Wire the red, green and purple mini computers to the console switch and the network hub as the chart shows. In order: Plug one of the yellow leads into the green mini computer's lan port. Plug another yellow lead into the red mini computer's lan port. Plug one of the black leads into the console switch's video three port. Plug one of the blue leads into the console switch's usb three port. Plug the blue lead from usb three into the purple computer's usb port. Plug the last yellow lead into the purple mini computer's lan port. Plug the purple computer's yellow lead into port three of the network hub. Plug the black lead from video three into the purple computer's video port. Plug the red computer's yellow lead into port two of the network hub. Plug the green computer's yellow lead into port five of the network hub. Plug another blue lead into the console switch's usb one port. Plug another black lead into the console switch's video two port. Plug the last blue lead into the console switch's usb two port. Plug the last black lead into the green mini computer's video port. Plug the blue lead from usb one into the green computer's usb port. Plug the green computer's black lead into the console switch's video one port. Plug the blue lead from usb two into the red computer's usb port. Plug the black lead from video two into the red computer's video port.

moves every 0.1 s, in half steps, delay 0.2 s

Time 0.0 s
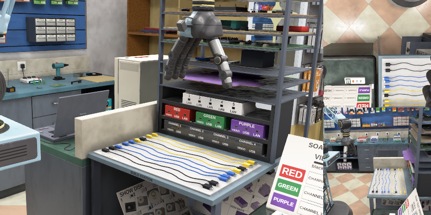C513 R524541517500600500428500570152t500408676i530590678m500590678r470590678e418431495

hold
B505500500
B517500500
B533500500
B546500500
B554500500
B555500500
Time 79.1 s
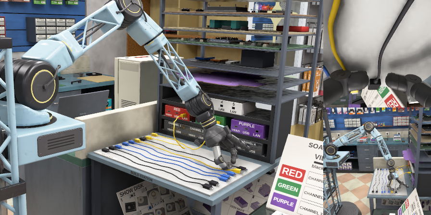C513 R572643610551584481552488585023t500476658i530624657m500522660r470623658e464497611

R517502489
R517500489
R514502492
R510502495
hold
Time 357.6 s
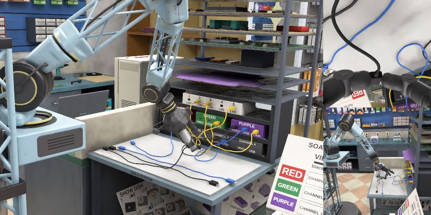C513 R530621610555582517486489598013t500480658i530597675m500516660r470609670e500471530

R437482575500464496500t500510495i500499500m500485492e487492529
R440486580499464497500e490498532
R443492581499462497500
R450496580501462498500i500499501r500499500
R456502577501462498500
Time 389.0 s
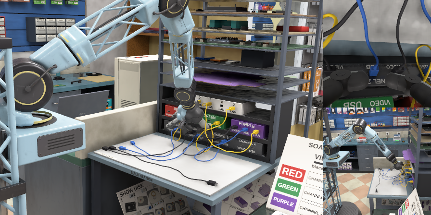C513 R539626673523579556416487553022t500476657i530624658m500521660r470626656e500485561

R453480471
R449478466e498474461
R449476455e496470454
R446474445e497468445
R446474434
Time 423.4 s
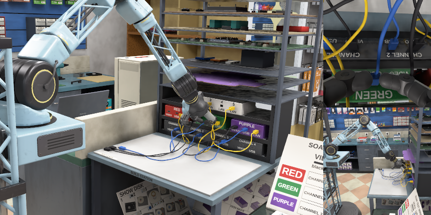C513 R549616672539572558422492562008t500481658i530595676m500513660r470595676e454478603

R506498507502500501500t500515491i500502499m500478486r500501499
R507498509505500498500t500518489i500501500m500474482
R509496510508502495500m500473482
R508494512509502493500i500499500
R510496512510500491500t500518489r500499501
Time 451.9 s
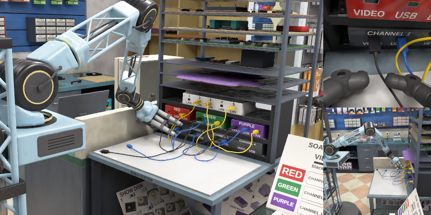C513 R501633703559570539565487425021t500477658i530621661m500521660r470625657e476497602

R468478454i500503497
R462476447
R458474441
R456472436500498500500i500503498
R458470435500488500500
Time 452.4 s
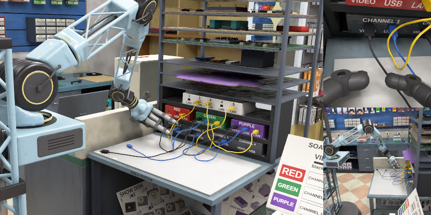C513 R493628691559570539565487425022t500477658i530622659m500521660r470625657e475488597

R464470437501478498500i500502498
R470472444501470498500
R472478449499466497500e519462445
R477488455498466499500
R477496459498466499500
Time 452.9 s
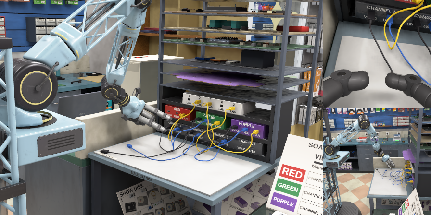C513 R483620676552569551579486440022t500477658i530625657m500521660r470625657e476476585

R478504468497464501500
R476508474496464500500
R479514477496464500500
R479518477495464502500
R480522475495464502500
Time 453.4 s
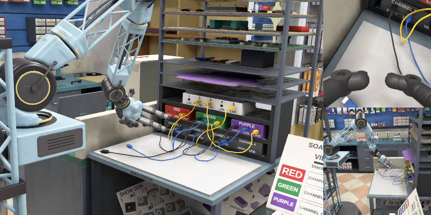C513 R477621668534570562593483468022t500477658i530625657m500521660r470625657e482473575

R483522472497464503500
R483522472497464503500
R485522471497464503500
R485522471497466501500
R487522473497468501500
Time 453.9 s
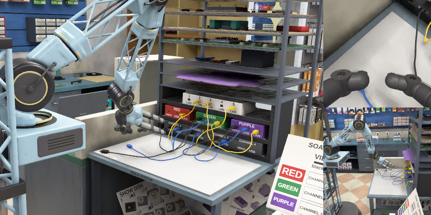C513 R471627661513573567599484500022t500477658i530625657m500521660r470625657e492477565

R490520477499470502500
R490520481499474502500
R494518487499480502500
R493518495499486502500
R496512499
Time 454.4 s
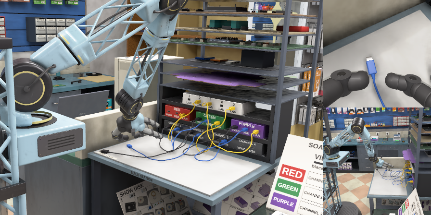C513 R468632656496574567596484524022t500477658i530625657m500521660r470625657e502483556

hold
hold
hold
R502512501
R504522501
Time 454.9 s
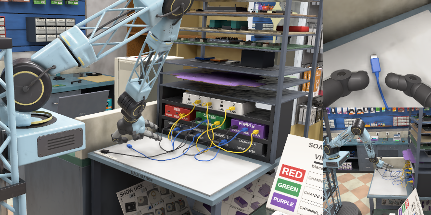C513 R467634655494574567595484527022t500477658i530625657m500521660r470625657e503485555

R506528502
R508526501500502500500
R503524503
R499520508
R498516512
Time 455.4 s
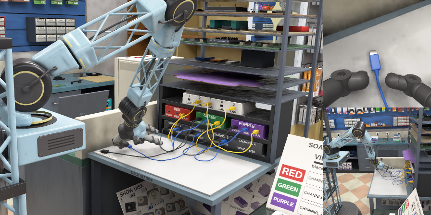C513 R468640656494574567595484526022t500477658i530625657m500521660r470625657e506491557

R495510513
R496506511
R496502509
R500502506t500499501
R500502504
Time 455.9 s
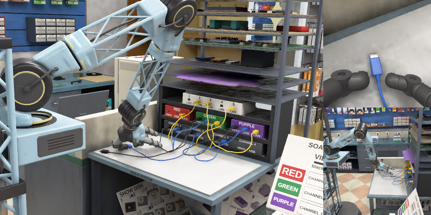C513 R468642659494574567595484526021t500477657i530625657m500521660r470625657e506494561

Rt500498502
Rt500500502m500498500
Rt500504501m500495500
Rm500495500
Rm500495500
Rt500503501m500495500
Rt500503501m500495500
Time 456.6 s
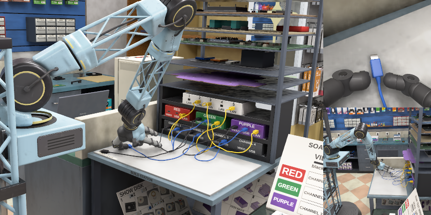C513 R467642659494574567595485526014t500480657i530625657m500517660r470625657e506494561

Rm500501500
Rt500499500m500499499
Rt500500499i500497503m500496498r500497503
Rt500501499i500493506r500493506
Ri500493506
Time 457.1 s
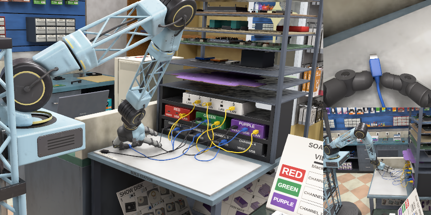C513 R467642659494574567595485526010t500482658i530625657m500515660r470625657e506494561

hold
Ri500496503r500495504
Ri500496503r500494504
hold
Rt500503499i500497502m500495498
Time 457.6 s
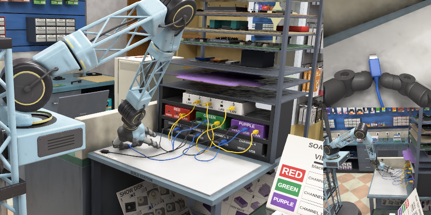C513 R467642659494574567595484526010t500481658i530616664m500514660r470616664e506494561

R502498501t500505498i500496502m500491496r500495503
R502494501t500508496i500494504m500487493r500492505
R499486502t500509495i500492505m500486492r500492505
R499478502500502500500t500507496i500492505m500489494r500492505
R505470504500508500500t500506497i500492505m500492496r500492505
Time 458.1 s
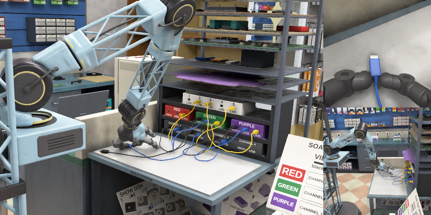C513 R468642659494574567595484526009t500481658i530611668m500513660r470610668e506493561

R508464507500516500500t500505498i500492505m500493497r500492505
R511462511502526501500i500492504m500492496r500491504
R512460513502534501500t500506497i500495502m500491495r500494503
R519460518503538499500t500507496m500489494r500496502
R522460521503540499500t500508496i500497501m500488493
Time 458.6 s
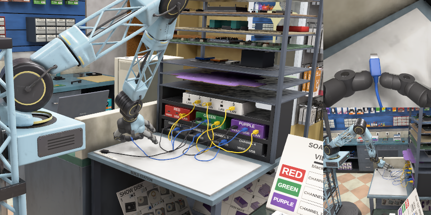C513 R470632661506574567599485508009t500481658i530597675m500513661r470596675e498483563

R523462524504540500500t500509495m500486492
R527462525503542499500m500485491r500499500
R529462526503542499500
R530464528503540499500
R534466530503540499500
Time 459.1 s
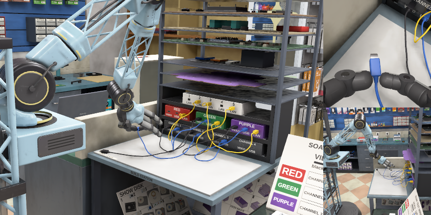C513 R477622668529572563595486473009t500482658i530595676m500513661r470595676e484473572

R537466531503542499500
R537468533503542499500
R540472535503540499500
R543476538502536501500e473502531
R546480541500532500500e485510528
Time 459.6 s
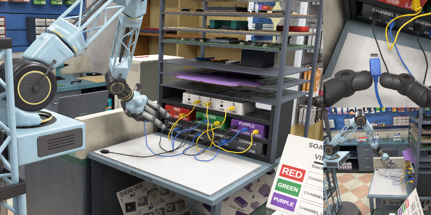C513 R487614675549570551580488441009t500481658i530595676m500513661r470595676e472468580

R549486545501522498500e493516525
R551492545501514498500
R549498545t500508495m500487492
R544504547t500507496m500488494r500499500
R540508545m500490494
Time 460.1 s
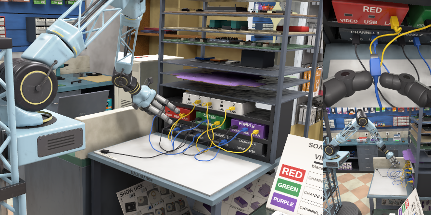C513 R500611687557570542567488427009t500481658i530595676m500513661r470595676e471472586

R537510542m500488494
R531508536t500508495m500487492r500501500
R525510529t500509495m500486492
R522508526m500485491
R517506522t500507496m500489494r500499501
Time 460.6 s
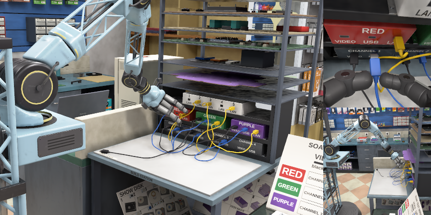C513 R509613697558570542567488427009t500482658i530595676m500513661r470595676e473479591

R508504512t500505497i500499501m500492496
Ri500499500
R500498500
hold
hold
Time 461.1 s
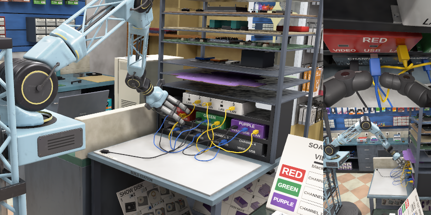C513 R511614700558570542568488427009t500481658i530593677m500513661r470594677e474481592

hold
R503500503498502499500
R505500508496504499500
R506500511494504500500
R507500509494504500500
R508500507
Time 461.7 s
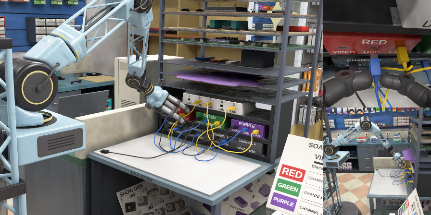C513 R512614701559571540566487426009t500482658i530593676m500513661r470594677e473482594

R504500506
R504500506
R505500504
R505500504
hold
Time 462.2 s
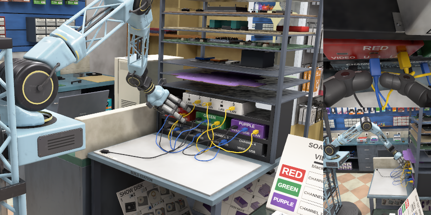C513 R513614703559571538565485426009t500482658i530593676m500513661r470594677e473484595

R503498503i500501500m500491495r500501499
Rt500506497m500489495
Rt500507496m500488493
R502500501t500508496m500487493
Rt500511494i500501500m500483490r500502499
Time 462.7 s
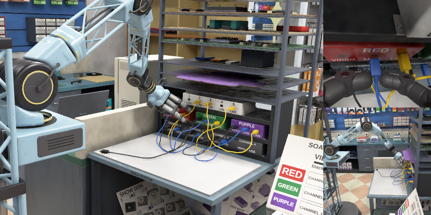C513 R514614703559571538565485426009t500482658i530595676m500513661r470595676e473484595

R503500503t500516491i500503499m500475484r500503499
R506500507t500517489i500501499m500473481r500501500
R508498507
R510498508t500517489i500499500m500472481r500498501
R511498511i500499501
R511498511
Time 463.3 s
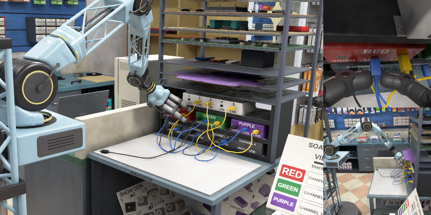C513 R514614704559572538565485426009t500482658i530596675m500514661r470596676e473484595

R512498513
R513500511
R511500511
R513500511
R512500513
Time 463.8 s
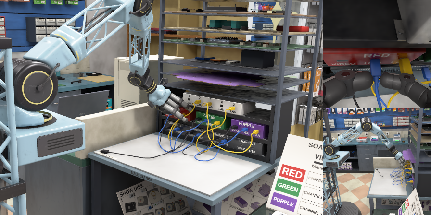C513 R515614705559572538565485426009t500482658i530595676m500514661r470595676e473485596

hold
hold
R504500506
R500498500t500513493m500478487
R498498499t500505497m500492496
Rt500500499m500500499
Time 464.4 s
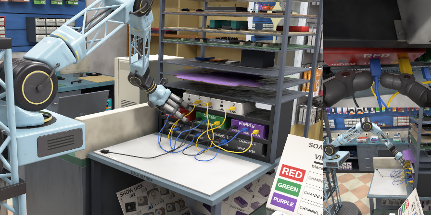C513 R515614705559571538565485426008t500482658i530595676m500514661r470595676e473484596

Rt500499500m500501500
Rm500501500
Rt500498500m500502500
Rt500497500m500502500
Rt500499500i500505497m500503500r500505497
R498500499i500517491r500516491
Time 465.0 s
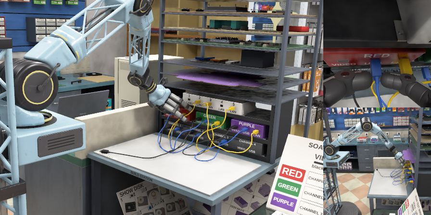C513 R515614705559571538565485426012t500481658i530595676m500516661r470595676e473484596

R493498495t500499500i500517491m500502499r500520488
R489494489i500516490r500519488
R485488484t500496500i500513490m500504499r500515489
R480486480i500511491r500510492
R473486475i500510492r500507495
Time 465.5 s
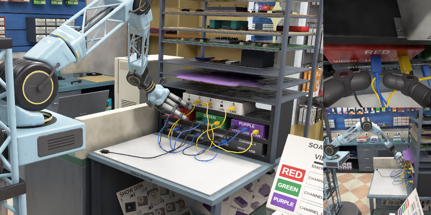C513 R513613703559571538565485426016t500479658i530615665m500518660r470618663e472482595

R471484474
R481488482
hold
hold
hold
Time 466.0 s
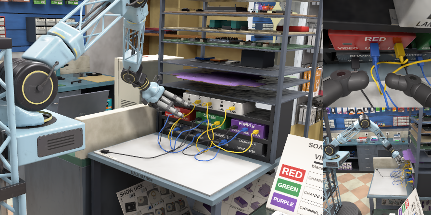C513 R508610698559571538565485426022t500476658i530625657m500521660r470624657e470477592

R487492484
R472484468500498500500
R459478450500492500500
R456478441500484500500e496452454
R460484438498474499500e504454446
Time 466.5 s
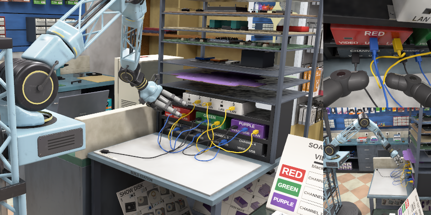C513 R503607693558571539567485427022t500476658i530625657m500521660r470624657e468472588

R461490440498466499500
R463496445498464499500
R466502449497464501500
R471508453497462501500
R471510457497462501500
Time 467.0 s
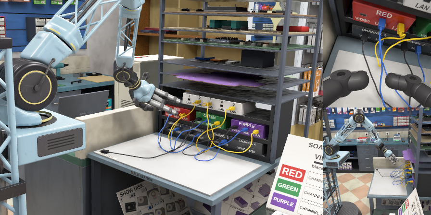C513 R492605678546571553584483449022t500476658i530625657m500521660r470624657e470462574

R473512458497462501500
R474514460497462501500
R476518461497462501500
R477520464497464503500
R477520465497462503500
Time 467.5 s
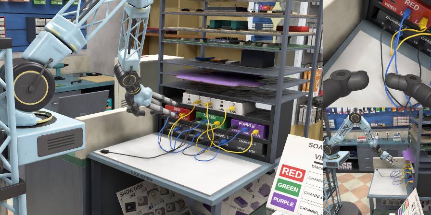C513 R484608667527573563596481481022t500476658i530625657m500521660r470624657e480462561

R476520463499462504500
R475522465499462504500
R473522464499462502500
R470524465497462501500
R470526465497462503500
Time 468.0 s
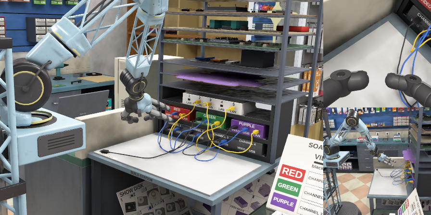C513 R477613658504574567597482514022t500476658i530625657m500521660r470624657e493468548

R470528467499462504500
R467528468499462504500
R463528467499462504500
R459528467499462504500
R457530467499464502500
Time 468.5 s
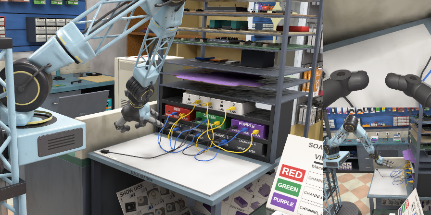C513 R467620649481576563587484546022t500476658i530625657m500521660r470624657e504478537

R455530468501464503500
R453530471501464503500
R452530473501464503500
R455528478499468502500
R460526482499474502500
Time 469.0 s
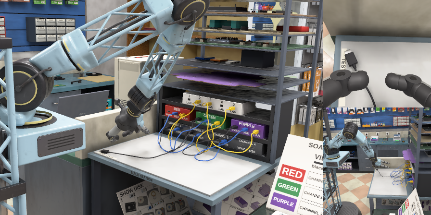C513 R455628641462575554568484571022t500476658i530625657m500521660r470624657e514491531

R467524492501480503500
R474524496502484501500
R485514501500492500500
R494506500
hold
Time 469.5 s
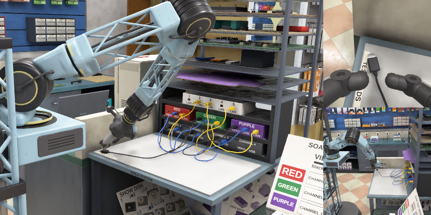C513 R447634638453574547556484581022t500476658i530625657m500521660r470624657e517499533

hold
R503510503498496499500
R502520505497494497500
R504528506497492497500
R502528505497494497500
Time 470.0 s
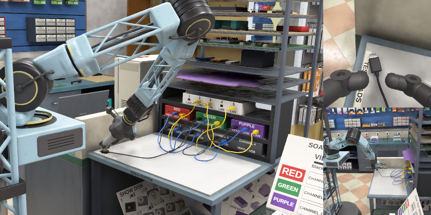C513 R447636639452575545554484583022t500476658i530625657m500521660r470624657e517501536

R499524504
R492520505
R489514506
R489510506
R489506506
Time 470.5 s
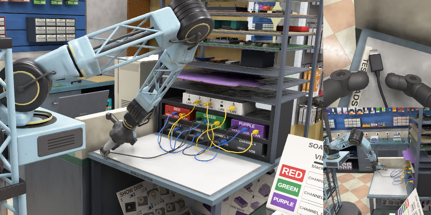C513 R446642640452577543551485585022t500476658i530625657m500521660r470624657e518504542

R490504505
hold
hold
Rt500502501m500498500
Rt500505501m500495500
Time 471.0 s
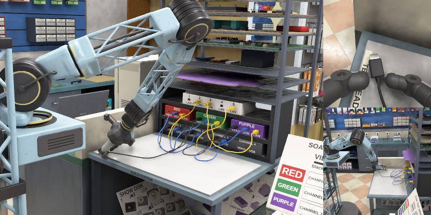C513 R445643641452577543551485585021t500477657i530625657m500521660r470624657e517504544

hold
Rm500495500
Rt500503501m500501500
Rt500499500i500499501m500498499
Ri500496503m500497498r500496503
Rt500500499i500494505m500496498r500494505
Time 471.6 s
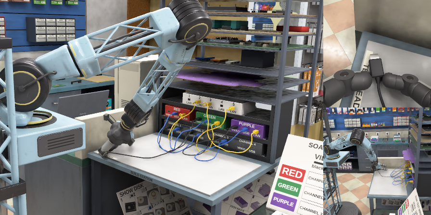C513 R445643641452577543551485585014t500481658i530625657m500518660r470624657e517504544

Ri500494505r500493506
Ri500492506m500497499r500492506
Ri500493505
R500498500t500502500m500496499
R499486502t500504498i500495503m500492496r500494504
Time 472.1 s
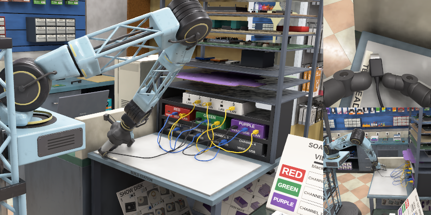C513 R445643641452577543551485585014t500480657i530616664m500517660r470616664e517504545

R497472501t500508496i500492505m500487493r500492505
R497456501500502500500t500507496i500492505m500488494r500492505
R497444503497506501500t500505498i500492505m500492497r500492505
R500438506497518501500t500504498i500492505m500494497r500492505
R502436507497528501500t500505498i500492504m500493497r500492505
